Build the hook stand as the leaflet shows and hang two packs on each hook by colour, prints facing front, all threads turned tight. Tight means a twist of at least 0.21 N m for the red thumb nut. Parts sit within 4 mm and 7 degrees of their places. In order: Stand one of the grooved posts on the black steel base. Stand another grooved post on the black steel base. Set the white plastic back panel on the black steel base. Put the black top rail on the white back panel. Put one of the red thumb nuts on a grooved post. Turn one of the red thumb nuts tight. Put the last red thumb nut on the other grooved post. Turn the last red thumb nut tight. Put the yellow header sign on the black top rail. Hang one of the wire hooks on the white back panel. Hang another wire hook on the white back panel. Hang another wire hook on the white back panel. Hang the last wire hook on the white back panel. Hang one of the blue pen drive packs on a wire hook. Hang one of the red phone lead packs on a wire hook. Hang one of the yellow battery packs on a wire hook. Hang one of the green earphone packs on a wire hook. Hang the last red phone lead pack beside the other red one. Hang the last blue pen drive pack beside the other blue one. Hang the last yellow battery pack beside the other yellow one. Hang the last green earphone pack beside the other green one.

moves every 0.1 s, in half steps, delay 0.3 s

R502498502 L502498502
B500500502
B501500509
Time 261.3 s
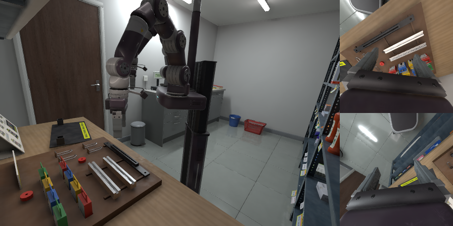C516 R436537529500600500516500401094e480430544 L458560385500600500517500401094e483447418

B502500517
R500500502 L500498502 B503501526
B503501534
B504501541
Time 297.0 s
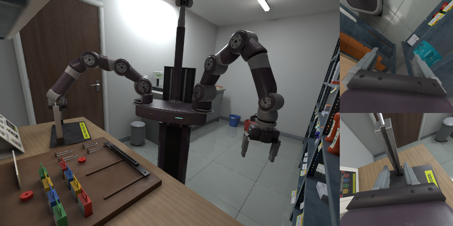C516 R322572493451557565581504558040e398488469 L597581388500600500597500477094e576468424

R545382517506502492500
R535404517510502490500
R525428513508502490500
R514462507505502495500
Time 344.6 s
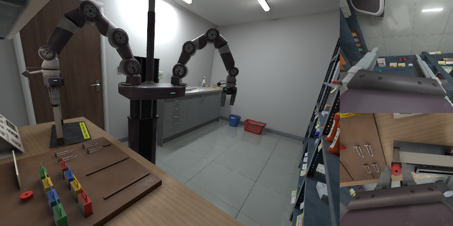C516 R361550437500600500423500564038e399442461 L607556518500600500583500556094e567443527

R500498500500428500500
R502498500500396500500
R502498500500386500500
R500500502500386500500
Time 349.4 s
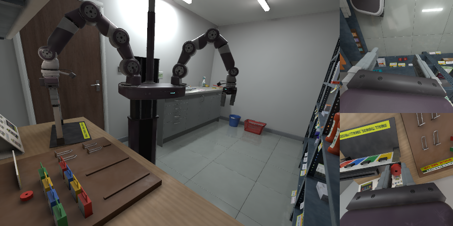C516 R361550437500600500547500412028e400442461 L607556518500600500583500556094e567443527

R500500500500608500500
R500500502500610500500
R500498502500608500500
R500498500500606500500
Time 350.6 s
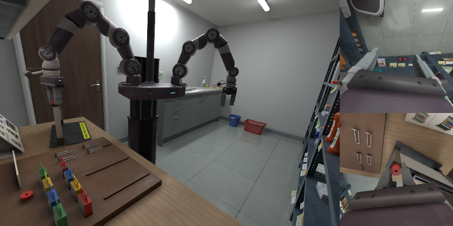C516 R361550437500600500409500542028e400442461 L607556518500600500583500556094e566443527

hold
R500498502
R500498502500500498510
R500498500500500500508
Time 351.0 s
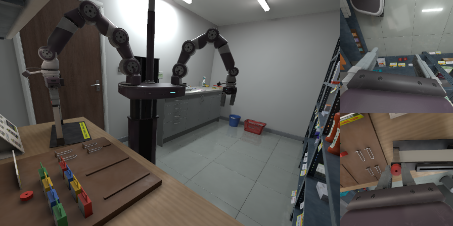C516 R361550437500600500431500572028e399442461 L607556518500600500583500556094e566443527

hold
hold
R500500502500476498500
R500500502500432498500
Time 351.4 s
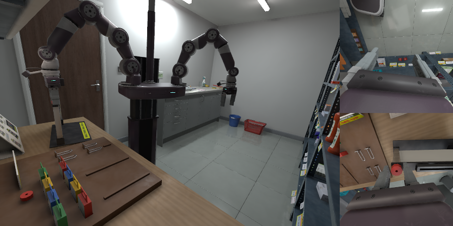C516 R361550437500600500431500572036e399442461 L607556518500600500583500556094e566443527

R500498500498400500500
R500498500498392500500
R500498502500392500500
R500500502500392500500
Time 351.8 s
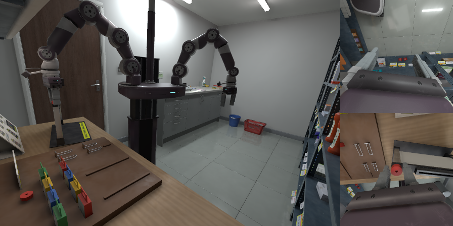C516 R361551437501600500415500553036e399442461 L607556518500600500583500556094e566443527

R500500500500392500500
R500498500500390500500
R502498502500390498500
R502500502500392498500
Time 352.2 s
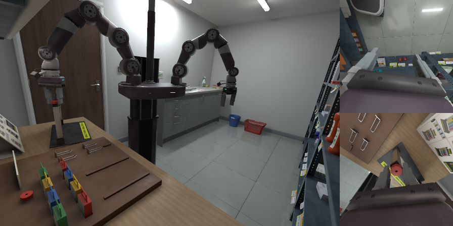C516 R361551437500600500407500463036e399442461 L607556518500600500583500556094e566443527

R500500502500394500500
R500498502500392500500
R500498500500390500500
R500500500500390500500
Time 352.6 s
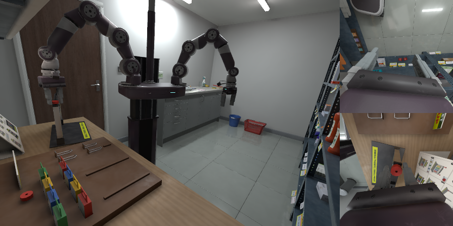C516 R361550437501600500456500410036e399442461 L607556518500600500583500556094e566443527

R500500500500390500500
R500498502500392500500
R500498502500392500500
R500498502500390498500
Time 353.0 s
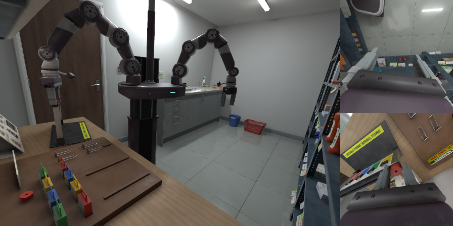C516 R361551437500600500547500412036e399442461 L607556518500600500583500556094e566443527

R500498500500390500500
R500500500500392500500
R500500500500390500500
R500498500500390500500
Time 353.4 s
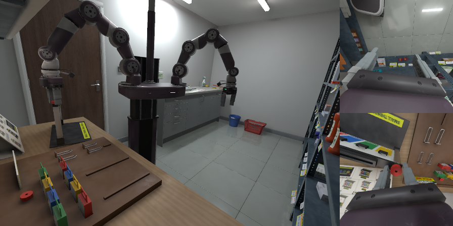C516 R361550437501600500597499476036e399442461 L607556518500600500583500556094e566443527

R500498502500392500500
R500498502500392500500
R500498502498390500500
R500498500498390500500
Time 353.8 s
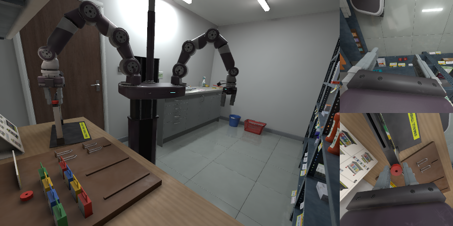C516 R361550437500600500583499556036e399442461 L607556518500600500583500556094e566443527

R500498500500392500500
R500498500500390500500
R500500500500416500464
R500500502500462500500
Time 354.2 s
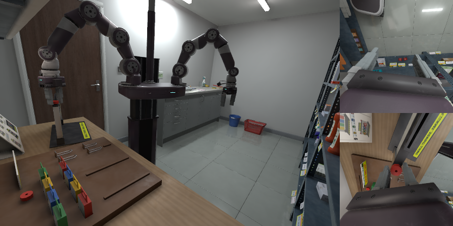C516 R361550437500600500513500599036e400442461 L607556518500600500583500556094e566443527

hold
R502498502500500500500
R502498500500524500500
R500500500500568500500
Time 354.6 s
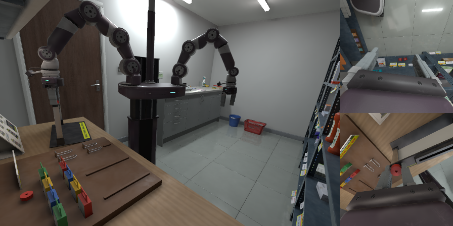C516 R361550437500600500465500594029e400442461 L607556518500600500583500556094e566443527

R500500502500598500500
R500500502500606500500
R500500500500608500500
R500500500500608500500
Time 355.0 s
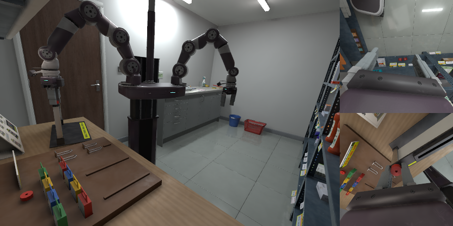C516 R361550437500600500499500600029e400442461 L607556518500600500583500556094e566443527

R500500500500608500500
R500500502500608500500
R502500502500608500500
R502500500500608500500
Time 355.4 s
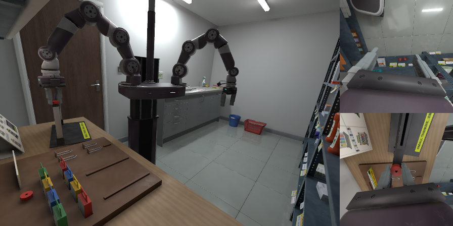C516 R361550437500600500573500568029e400442461 L607556518500600500583500556094e566443527

R500500500500608500500
R500500500500608498500
R500500500500606498500
R500500502500608500500
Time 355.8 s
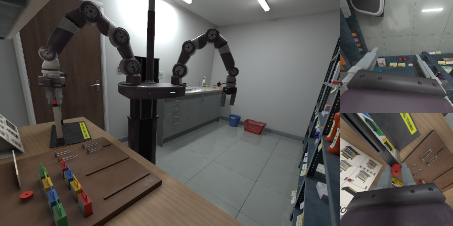C516 R361551437500600500600500491029e400442461 L607556518500600500583500556094e566443527

R502500502500608500500
R502500500500606498500
R500500500500608498500
R500500500500608500500
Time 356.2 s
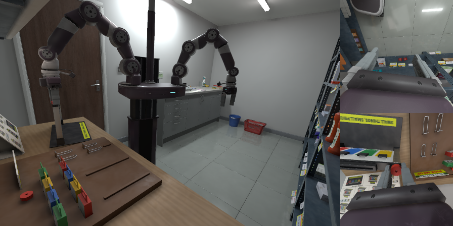C516 R361551437500600500561500421029e400442461 L607556518500600500583500556094e566443527

R502500500500608500500
R502500502500610500500
R500500502500610500500
R500500500500608500500
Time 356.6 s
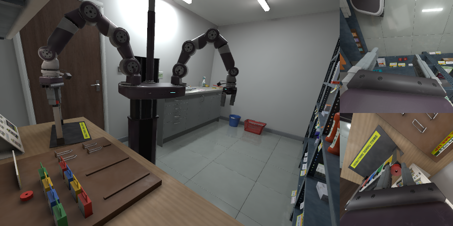C516 R361551437500600500483500401029e400442461 L607556518500600500583500556094e566443527

R500500500500608500500
R500500502500608500500
R500500502500608500500
R502500500500606500500
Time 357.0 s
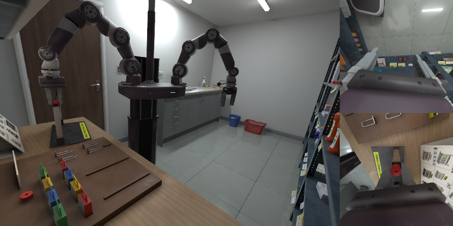C516 R361551437500600500422500438029e400442461 L607556518500600500583500556094e566443527

R502500500500608500500
R500500502500608500500
R500500502500582498500
R500498500500540498500
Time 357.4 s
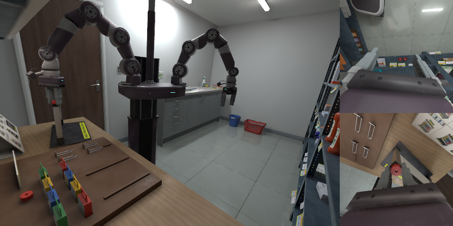C516 R361551437500600500404500526029e400442461 L607556518500600500583500556094e566443527

R502498500
hold
hold
hold
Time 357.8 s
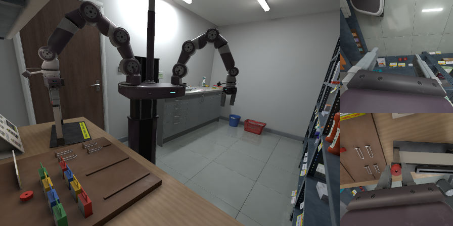C516 R361551437500600500427500568029e400442461 L607556518500600500583500556094e566443527

hold
R504498499
hold
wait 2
R502498502500500498510
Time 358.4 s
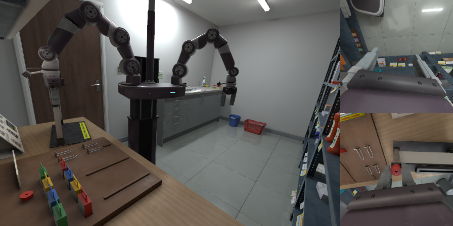C516 R361551437500600500427500568029e400442461 L607555518500600500583500556094e566443527

R502498500500500498507
R502498500
hold
R500500502500474500500
R500500502500428500500
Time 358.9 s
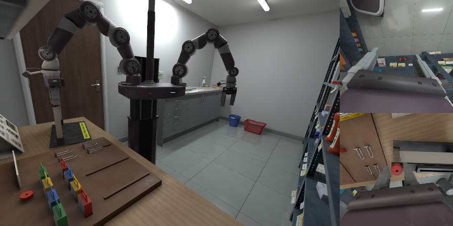C516 R361551437500600500427500568036e400442461 L607556518500600500583500556094e566443527

R500498500500396500500
R500498500500388500500
R500498502500386500500
R500498502500384498500
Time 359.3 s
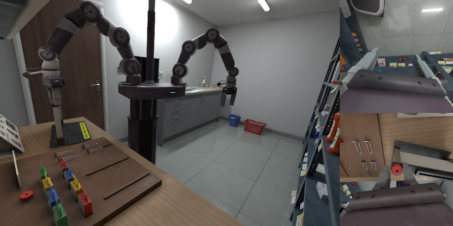C516 R361551437500600500407500538036e400442461 L607556518500600500583500556094e566443527

R500500500500386498500
R500500500498386500500
R502498502498386500500
R502498502500384500500
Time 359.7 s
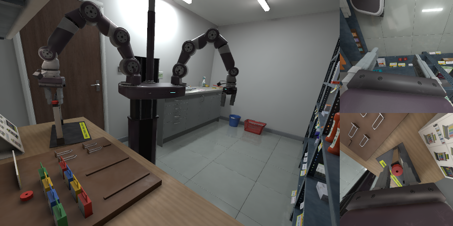C516 R361551437500600501412501453036e400442461 L607556518500600500583500556094e566443527

R500500502500384500500
R500500500500386498500
R500498500500386500500
R500498500500388500500
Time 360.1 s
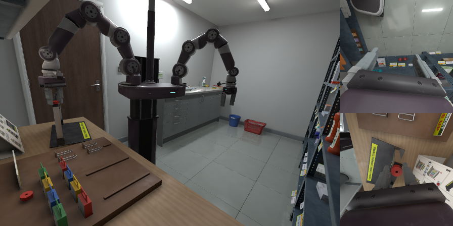C516 R361551437500600500469500405036e400442461 L607556518500600500583500556094e566443527

R500500502500386500500
R500500502500384500500
R500498502500386500500
R500498500500386500500
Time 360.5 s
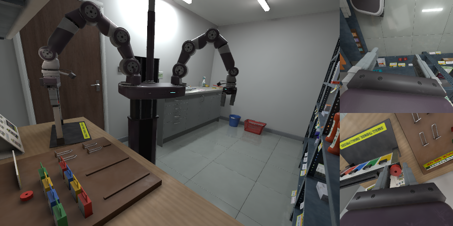C516 R361551437500600500553500415036e400442461 L607556518500600500583500556094e566443527

R500498500500386500500
R500500500500386500500
R500500502500386500500
R500498502500384500500
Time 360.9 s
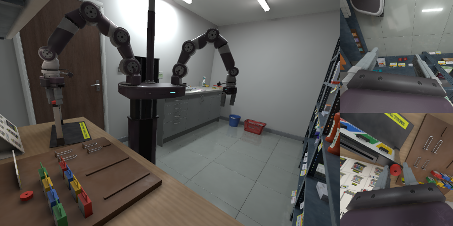C516 R361551437501600500600499498036e400442461 L607556518500600500583500556094e566443527

R500498502498386500500
R500498500498386500500
R500498500500388500500
R500498500500386500500
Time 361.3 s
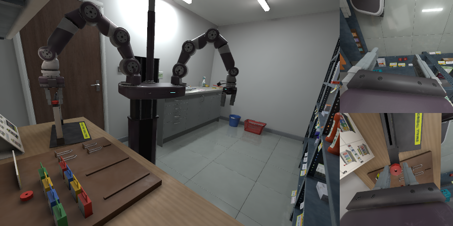C516 R361551437501600500565499576036e400443461 L607556518500600500583500556094e566443527

R502500502500412500464
R502500502500458500500
hold
hold
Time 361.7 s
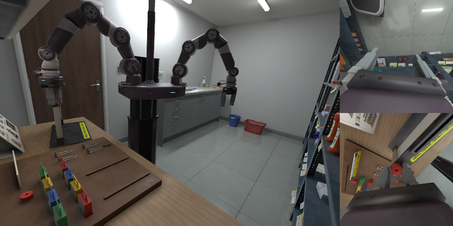C516 R361551437501600500487500599036e400443461 L607556518500600500583500556094e566443527

R500498500500526500500
R500498500500572500500
R500498500500604500500
R500498502500612500500
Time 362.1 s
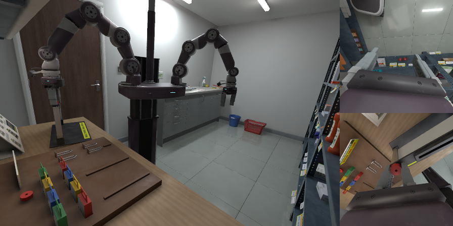C516 R361551437500600500479500598029e400443461 L607556518500600500583500556094e566443527

R500498502500612500500
R500498502500614500500
R500498502502612500500
R500498502502612500500
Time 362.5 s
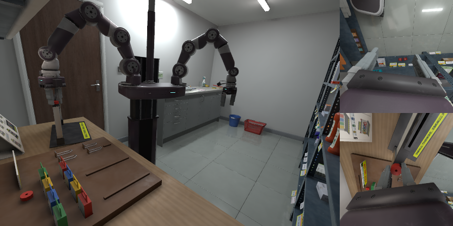C516 R361551437500600500553500585029e400442461 L607556518500600500583500556094e566443527

R502498502502614500500
R502498502502612498500
R502498502500612498500
R502498502500614498500
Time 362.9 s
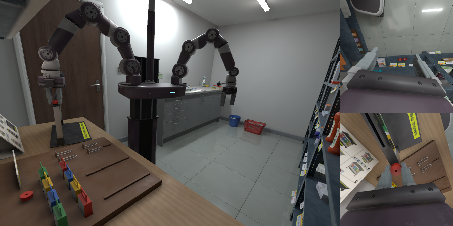C516 R361551437500600500599500514029e400442461 L607556518500600500583500556094e566443527

R502498502500614498500
R502500502500612498500
R502500500500614498500
R502500500500612498500
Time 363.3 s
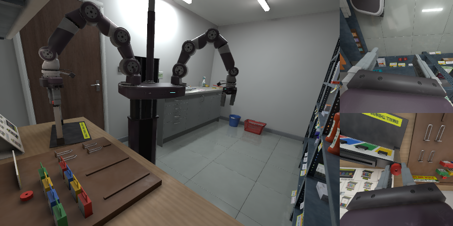C516 R361551437500600500575500434029e400442461 L607555518500600500583500556094e566443527

R502500500500612500500
R502500502500614500500
R502500502500614500500
R502500502500612500500
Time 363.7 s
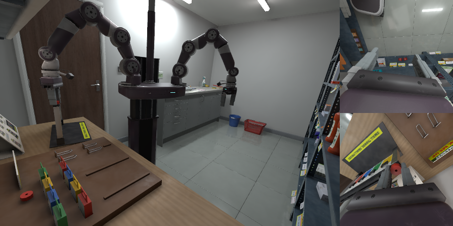C516 R361551437500600500498500400029e400443461 L607556518500600500583500556094e566443527

R500500500500614498500
R500500500500614498500
R502500502502612500500
R502498502502612500500
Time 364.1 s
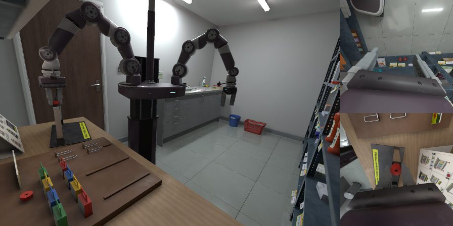C516 R361551437500600500430500428029e400442461 L607556518500600500583500556094e566443527

R502498502500614498500
R502500500500612498500
R502498500500588498500
R502498500500540498500
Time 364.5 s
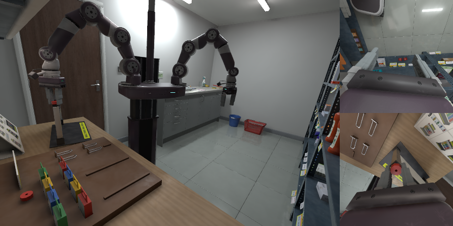C516 R361551437500600500400500507029e400443461 L607556518500600500583500556094e566443527

hold
hold
R502498502500500498510
R502498502500500498507
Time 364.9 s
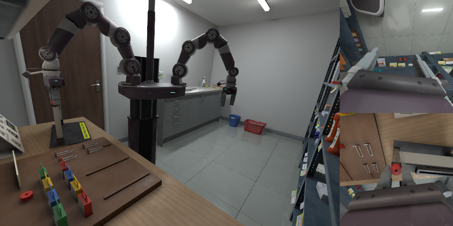C516 R361551437500600500423500563029e400443461 L607556518500600500583500556094e566443527

hold
R500500500
R500500500500492500500
R500498500500454500500
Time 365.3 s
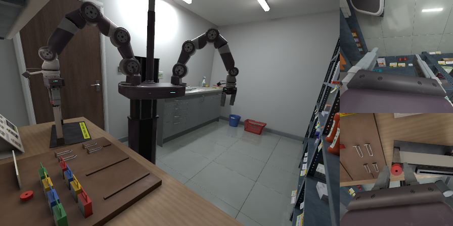C516 R361551437500600500423500563036e400443461 L607556518500600500583500556094e566443527

R500498502500414500500
R500498502500394500500
R500500502500392500500
R500500500498392500500
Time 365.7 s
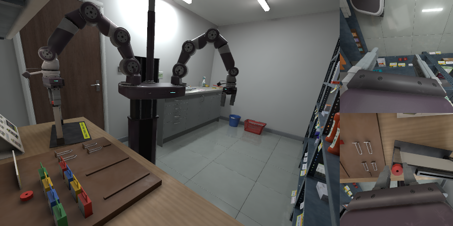C516 R361551437500600500409500542036e400443461 L607556518500600500583500556094e566443527

R500498500500392498500
R500498502500390498500
R500500502500390500500
R500500500500390500500
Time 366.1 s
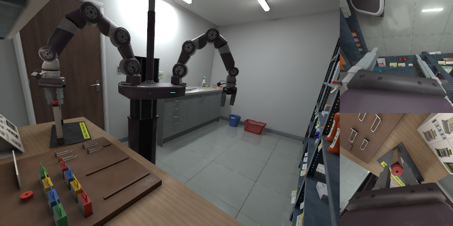C516 R361551437500600500408500462036e400443461 L607556518500600500583500556094e566443527

R502498500500392500500
R500498502500392500500
R500498502500392498500
R500500500500390498500
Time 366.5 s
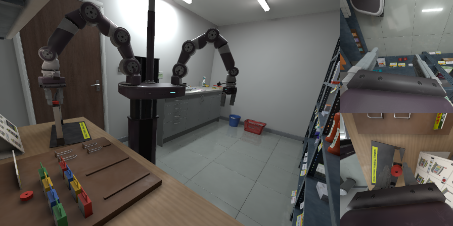C516 R361551437500600500457500410036e400443461 L607556518500600500583500556094e566443527

R500500500500390500500
R500498500500390500500
R500498502500392500500
R500498502500392500500
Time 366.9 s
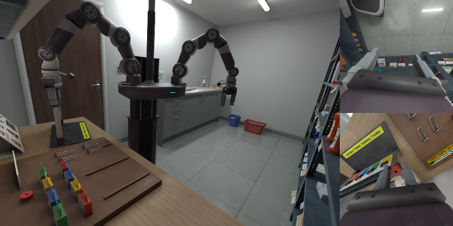C516 R361551437501600500538500407036e400443461 L607556518500600500583500556094e566443527

R500498502500390500500
R500500500500390500500
R500500500500398500464
R500498500500440500500
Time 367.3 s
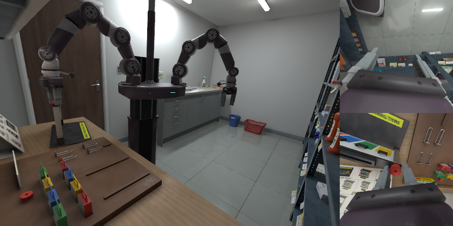C516 R361551437500600500594500466036e400443461 L607556518500600500583500556094e566443527

R500498502500480500500
R502498502
R502498502500508500500
R500498502500548500500
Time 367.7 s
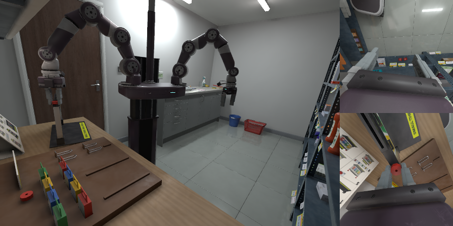C516 R361551437500600500594500533028e400443461 L607556518500600500583500556094e566443527

R500498500500590500500
R500498500500610500500
R502498502500612500500
R502498502500614500500
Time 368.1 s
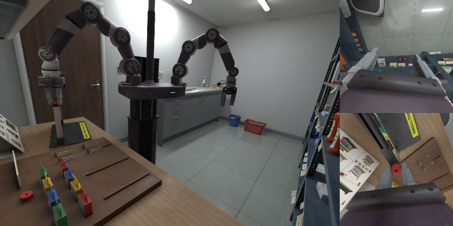C516 R361551437500600500599500510028e400443461 L607556518500600500583500556094e566443527

R502498502500612500500
R500498502500610500500
R500498502500612498500
R502498502502614498500
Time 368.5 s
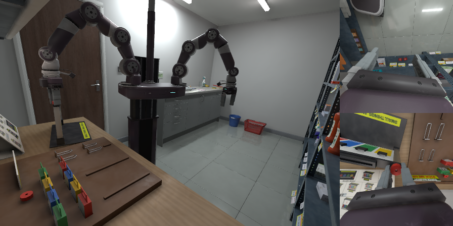C516 R361551437500600500573500432028e400443461 L607556518500600500583500556094e566443527

R502498502502612500500
R502498502502612500500
R502498502502612500500
R502498502502612500500
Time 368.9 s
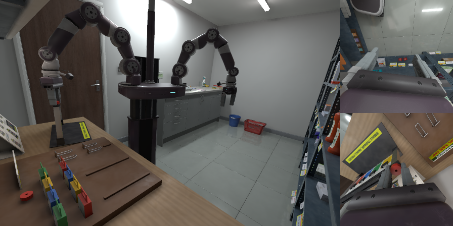C516 R361551437500600500496500400028e400443461 L607555518500600500583500556094e566443527

R502498500500612500500
R502498500500614498500
R502498500500608498500
R504498499500582498500
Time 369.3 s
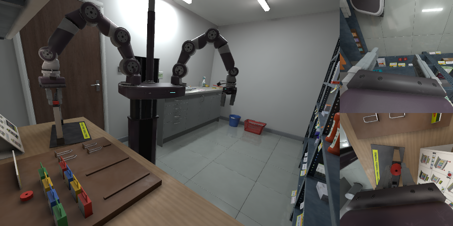C516 R361551437500600500429500430028e400443461 L607555518500600500583500556094e566443527

R500498500500470500500
hold
hold
hold
